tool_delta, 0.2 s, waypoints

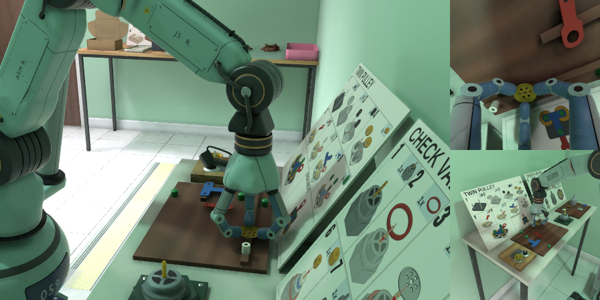R 52 380 638, 1 100 -1, 89 0 45, 31, tips 0 -24 132, 21 11 132, -21 11 133. Base. Camera 397, 1 34 94, 100 -3 0

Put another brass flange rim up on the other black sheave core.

R500500500500500500485t500503498i495498497m506497497 B500500500
